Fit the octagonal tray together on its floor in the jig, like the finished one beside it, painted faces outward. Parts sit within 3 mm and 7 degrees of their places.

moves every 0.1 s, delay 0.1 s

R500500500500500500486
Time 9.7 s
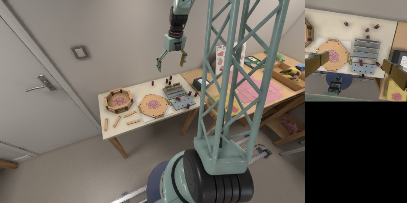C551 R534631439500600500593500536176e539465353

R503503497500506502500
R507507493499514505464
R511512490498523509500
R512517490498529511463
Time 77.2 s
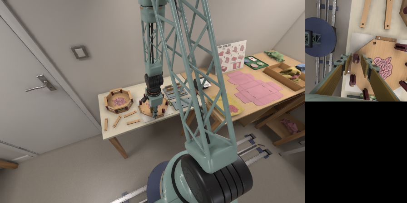C551 R501688373500600500463500593036e502485370

hold
R501485500
R504470503500501500500
R519466510500507500500
R535475520500513500500
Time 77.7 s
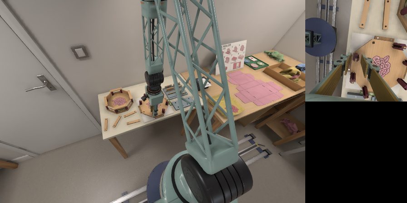C551 R502680374500600501464499593036e508477363

R546486526499517500500
R549492527499520500503
R550498529500522500500
R553501529500524499504
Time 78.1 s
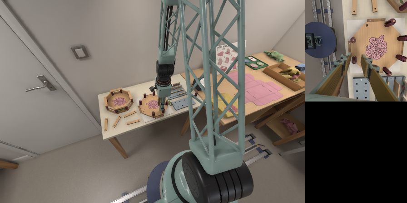C551 R520674384499600499489500599036e527474364

R553501528501525498500
R552502528500527498500
R552501528501527498500
R552500529501527498500
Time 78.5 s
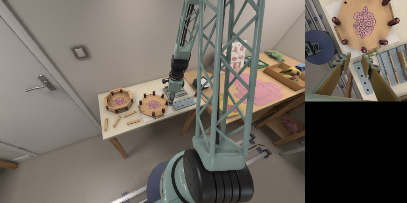C551 R540674395498600499524501597040e544476367

R552501529501528498500
R552501528500528498500
R552502528500527498500
R552501528501527498500
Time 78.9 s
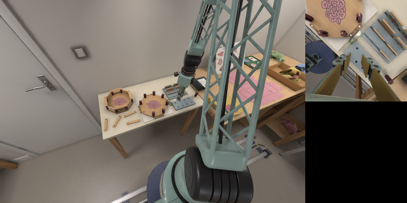C551 R563674408498600499563502578040e559479370

R552501528501526497500
R552501528501525497500
R550502528501522498500
R549502527501520498500
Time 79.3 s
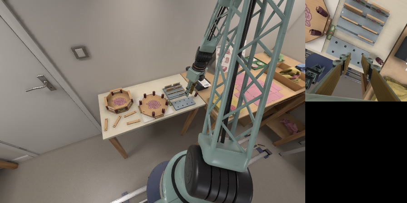C551 R581674418498600499584502555040e573483371

R544504524501517498500
R536507520501513498500
R526508514501509498500
R518509509501506498500
